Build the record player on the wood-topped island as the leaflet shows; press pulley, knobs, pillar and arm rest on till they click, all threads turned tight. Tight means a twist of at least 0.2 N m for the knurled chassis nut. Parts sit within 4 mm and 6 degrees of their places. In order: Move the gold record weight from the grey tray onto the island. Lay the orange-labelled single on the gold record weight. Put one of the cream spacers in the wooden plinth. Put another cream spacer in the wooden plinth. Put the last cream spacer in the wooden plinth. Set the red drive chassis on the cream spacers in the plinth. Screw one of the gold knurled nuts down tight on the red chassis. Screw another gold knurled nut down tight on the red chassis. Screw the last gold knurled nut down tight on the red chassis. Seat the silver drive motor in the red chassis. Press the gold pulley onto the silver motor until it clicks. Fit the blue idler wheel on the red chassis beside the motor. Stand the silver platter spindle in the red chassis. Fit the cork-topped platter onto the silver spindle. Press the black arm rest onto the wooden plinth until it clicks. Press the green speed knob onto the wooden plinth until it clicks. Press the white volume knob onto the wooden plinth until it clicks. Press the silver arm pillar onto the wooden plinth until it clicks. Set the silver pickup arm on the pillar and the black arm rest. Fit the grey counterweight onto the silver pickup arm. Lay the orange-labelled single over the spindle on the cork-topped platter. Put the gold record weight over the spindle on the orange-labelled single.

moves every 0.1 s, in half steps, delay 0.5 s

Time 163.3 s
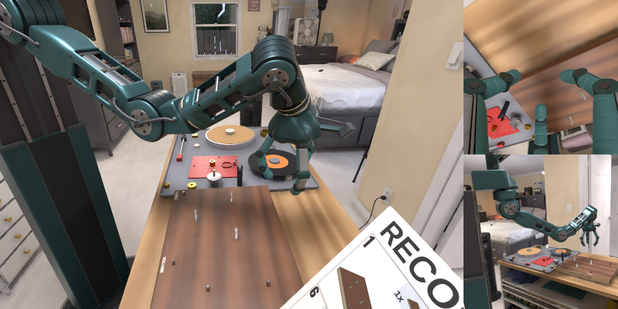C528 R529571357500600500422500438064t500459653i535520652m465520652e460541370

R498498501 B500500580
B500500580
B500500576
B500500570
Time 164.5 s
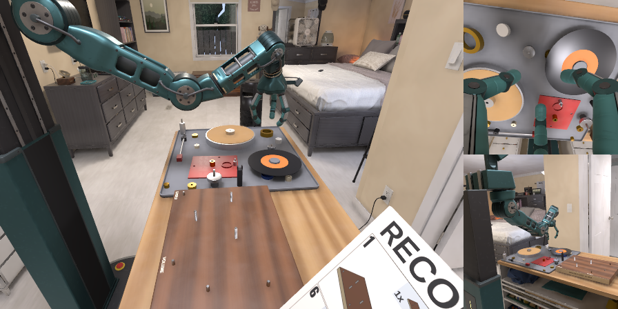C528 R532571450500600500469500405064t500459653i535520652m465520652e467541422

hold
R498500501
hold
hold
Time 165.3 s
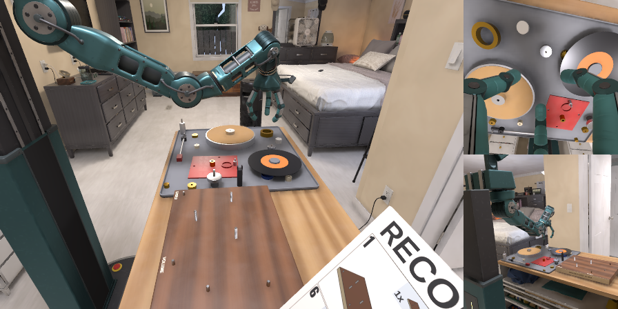C528 R530571457500600500473500404064t500459653i535520652m465520652e467541426

R523494610500526500500
R523498610502526499500
R520504598502524499500
R516504574501518497500
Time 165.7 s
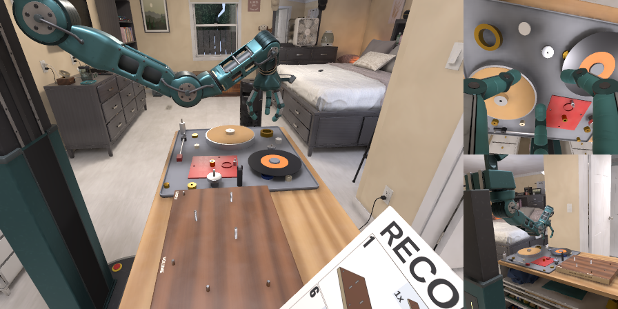C528 R531571460500600500470500405064t500459653i535520652m465520652e467541427

R512502554501512497500
R507502529
R504500509502502499500
hold
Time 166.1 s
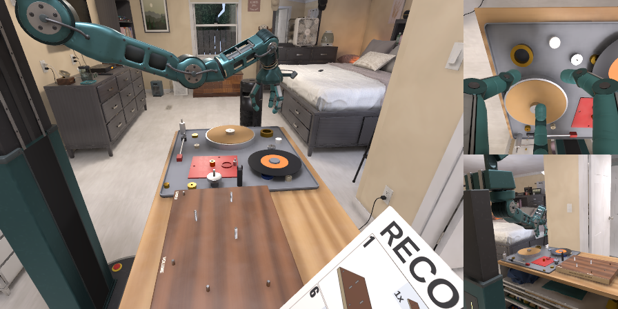C528 R535570478499600500456499410064t500459653i535520652m465520652e468530439

R502500499
hold
hold
hold
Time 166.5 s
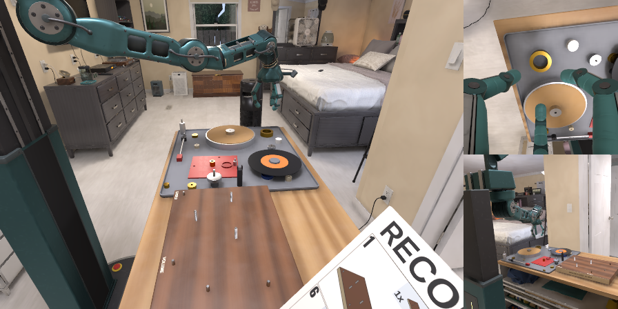C528 R537571490500600500448500415064t500459653i535520652m465520652e469520446

R500510500e500512500
R500524500e500528500
R499542498e500544500
R500550500e498548501
R500560500e497550499
R500554500e500548500
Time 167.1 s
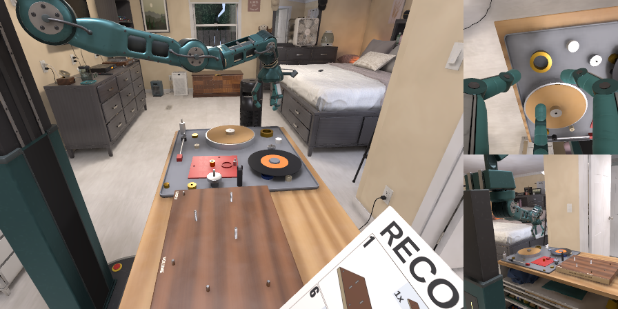C528 R538571490500600500448500415064t500459653i535520652m465520652e469520446

R500548500e500548500
R500544500e500546500
R500536500e500542500
R500522500e500534500
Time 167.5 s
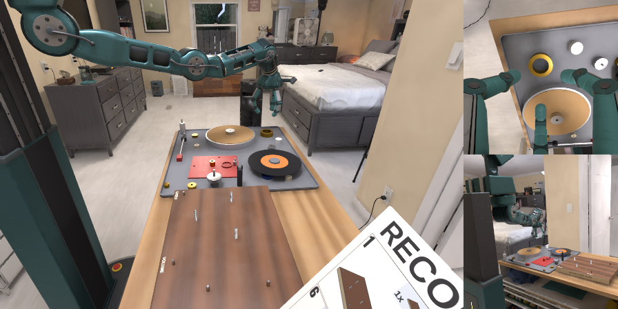C528 R537579490500600500448500415064t500459653i535520652m465520652e469527446

hold
hold
hold
hold
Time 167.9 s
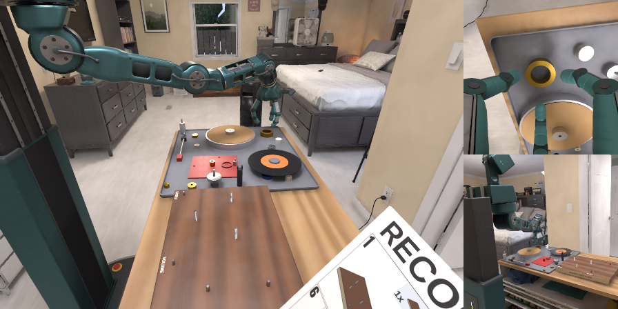C528 R537588490500600500448500415064t500459653i535520652m465520652e469537446

hold
R503516501500512500500
R503530501500522500500
R502540499500518500500
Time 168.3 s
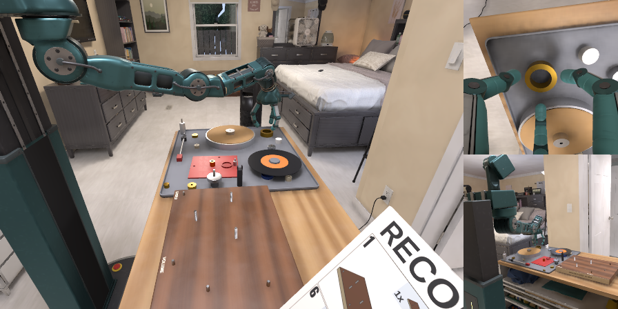C528 R537592490500600500448500415064t500459653i535520652m465520652e469541446

R502538499
R500530500
R500514500
R500504500
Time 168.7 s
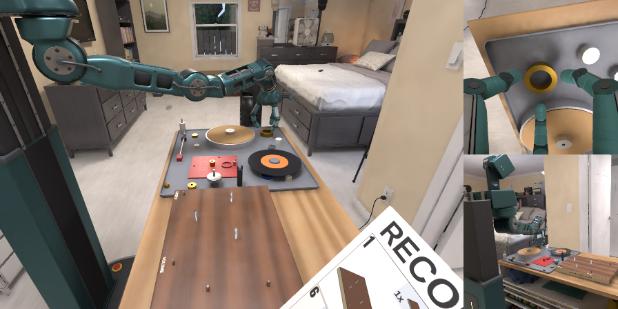C528 R538594490500600500443500418064t500459653i535520652m465520652e469542446

hold
R500500500
hold
Rt500503500i498499500m502499500
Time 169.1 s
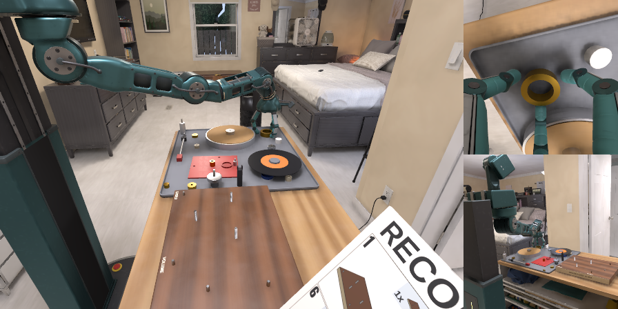C528 R538601490500600500439500421064t500459653i535520652m465520652e468544446

Rt500505500i496497500m504498500
Rt500505500
Rt500505500i496497500m504498500
Rt500505500i496498500m504498500
Rt500505500i496498500m501499500
Rt500503499i497498499m503498499
Rt500509497i489494496m511494496
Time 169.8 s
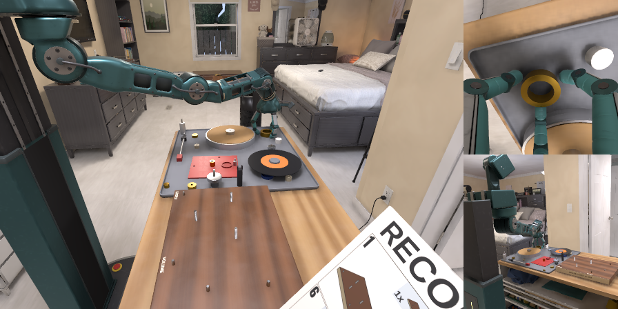C528 R538601490500600500439500421059t500463653i533519652m468519652e468545446

Rt500514495i482490493m518489493
Rt500516494i480489492m520488492
R500494500
R501474497
R502450492500502500500
R502444474500506500500
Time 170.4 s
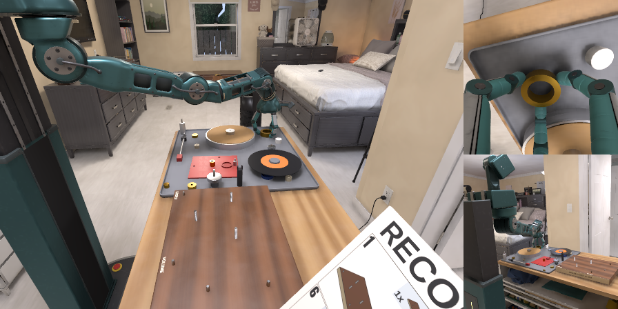C528 R538601490500600500439500421051t500467653i529517652m470517652e468545446

R505454453500510500500
R510472421500514500500
R512482396498520501500
R514490377498524501500
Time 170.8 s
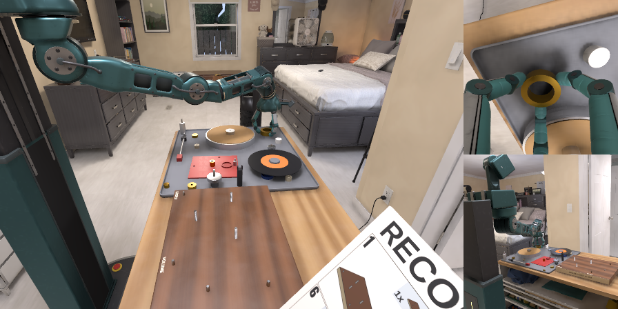C528 R538600490500600500439500421050t500468652i529516652m471517652e468545446

R515490372500524500500
R516492369500524500500
R514490370498524501500
R514490370498526501500
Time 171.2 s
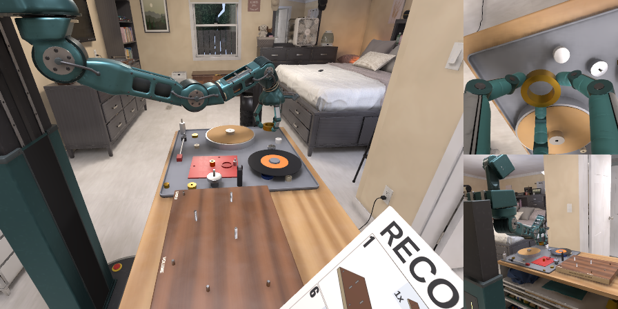C528 R539590478500600500433501426050t500468652i529516652m471517652e468549441

R515492372498526501500
R516496369498526501500
R517502371500524500500
R516508369500524500500
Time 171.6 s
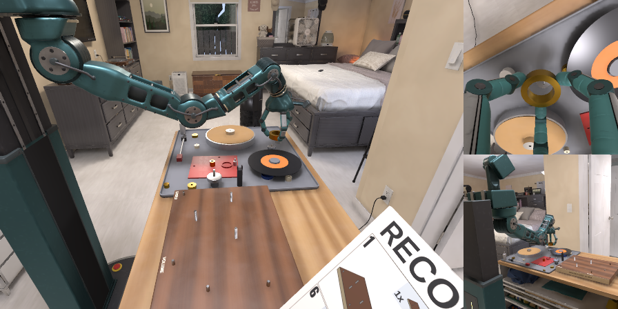C528 R542588452501600500421501439050t500468652i529516652m471517652e469557428

R515512372500524500500
R515512372499526498500
R515514372497526499500
R515516372498524501500
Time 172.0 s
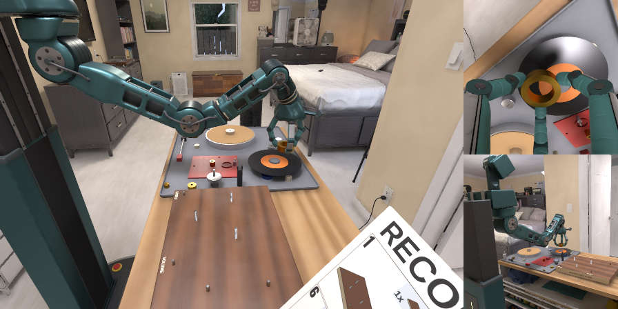C528 R545587425500600500411500454050t500468652i529516652m471517652e470559415

R515516375500524500500
R514516385499522498500
R511518401499518498500
R508520430499514498500
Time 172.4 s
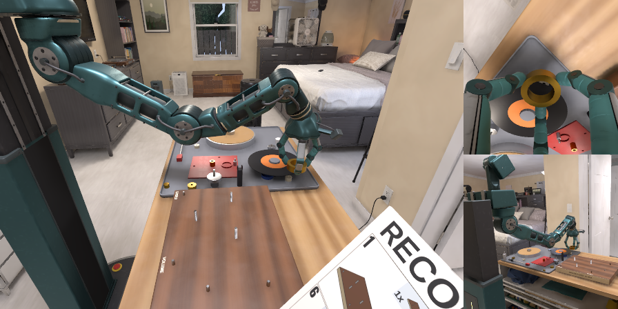C528 R547590401500600500405500469050t500468652i529516652m471517652e470559402

R506522455499510498500
R503516479
R502506492
hold
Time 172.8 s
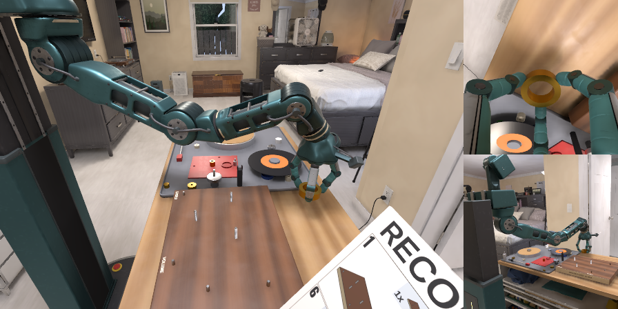C528 R550593376499600500401499485050t500468652i529516652m471517652e471553390

hold
hold
hold
R500502500
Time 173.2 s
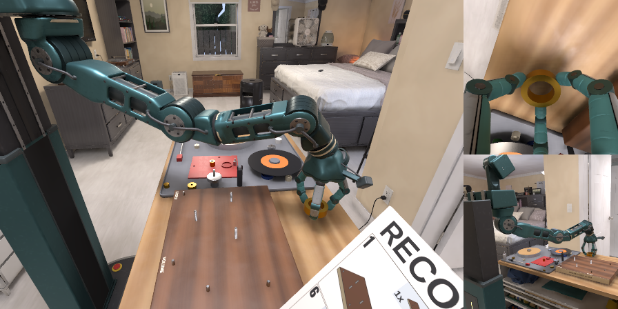C528 R551598365500600500400500493050t500468652i529516652m471517652e471548384

R500506500
R498508501
R498510501
R500510500
R500510500
R500508500
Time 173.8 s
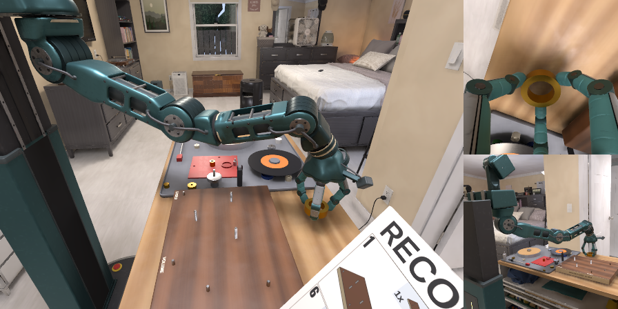C528 R551598364500600500400500493050t500468652i529516652m471517652e471549384

R498508501
R500504500
hold
hold
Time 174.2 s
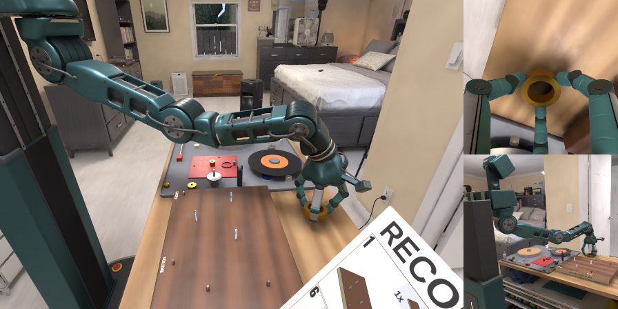C528 R551601364500600500400500493050t500468652i529516652m471517652e471549384

R500500500500502500500t500512496i484492494m515491495
R500502500t500505499i494497499m506497499
Rt500499500i501500500m499500500
R500496500t500499500
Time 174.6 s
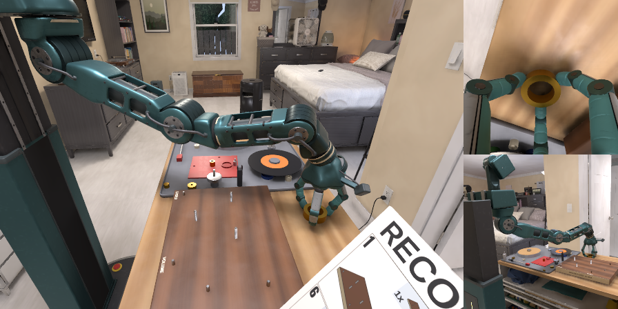C528 R551602364500600500400500493050t500468652i529516652m471517652e471549384

R500474500500498500500t500498500i501501500m499501500
R499446503t500498500i502501500m498501500
R497430509500494500500t500495500i504502500m496502500
R491434523500488500500t500490500i509505500m491505500
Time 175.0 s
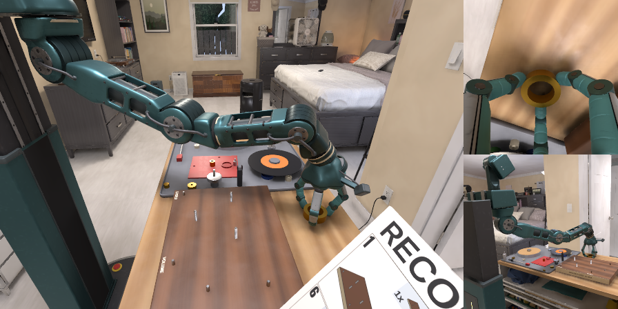C528 R551602364500600500400500493051t500467652i529517652m470517652e471550384

R485452546500474500500t500485500i513507500m487508500
R479472569501460502500t500483500i515509500m484509500
R475486592499448503500t500482500i516509500m483510500
R471488604499440503500t500482500i516510500m484509500
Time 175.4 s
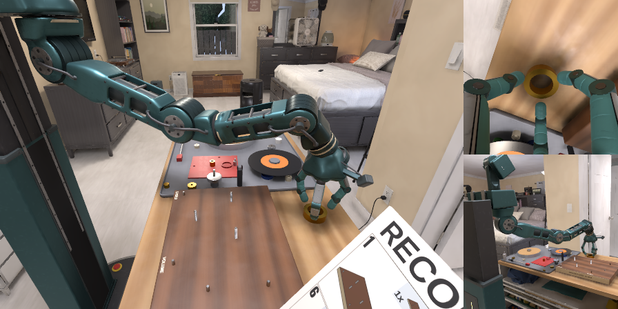C528 R551595365501600500400501492056t500464653i531518652m468518652e471549384

R467494612501436502500t500482500i517510500m484509500
R467498612501436502500t500482500i516509500m484509500
R467506612501436502500t500482499i515509499m486508499
R468510610501436502500t500490499
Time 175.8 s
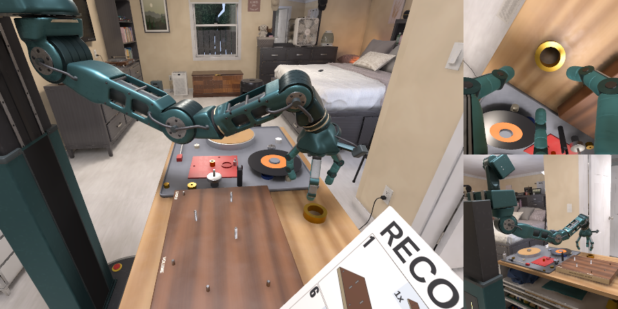C528 R548586375501600500404501471090t500447653i545526653m454527653e471551387

R470514602501442502500t500495500m496502500
R474516590501450502500
R481520566501462502500
R487522545501474502500
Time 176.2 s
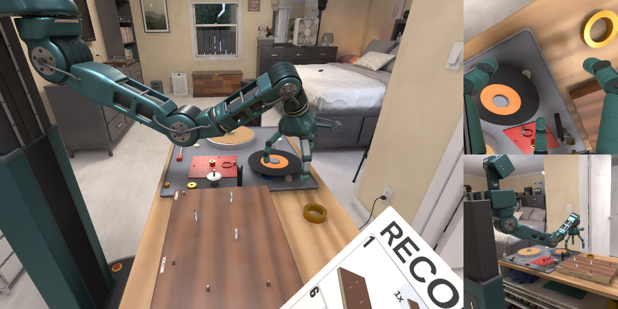C528 R542585398501600499426500433137t500423653i566538653m433539653e470557395

R491516523501486502500
hold
hold
R502500499
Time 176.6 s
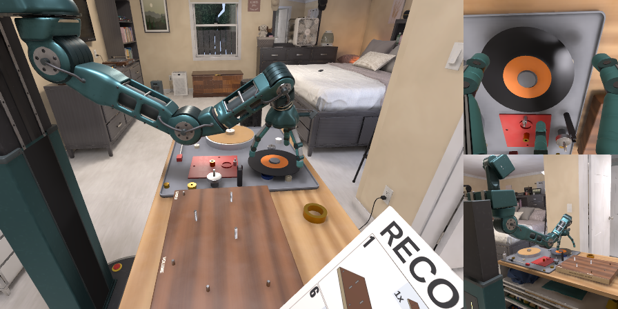C528 R537587416501600499455499411148t500415653i573542652m427542652e470560405

hold
hold
hold
Rt500496498i503502499m496502498
Rt500488493i511506494m489506494
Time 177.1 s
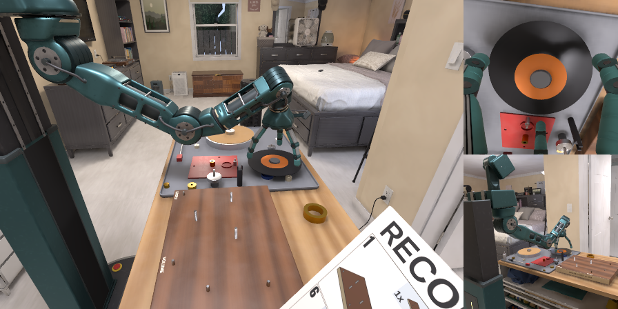C528 R535591422500600499466499406148t500415653i573542652m427542653e469561408

Rt500481487i517510489m483510488
Rt500481485i518510487m482510487
Rt500487489i513507490m487507490
Rt500494494m493504494
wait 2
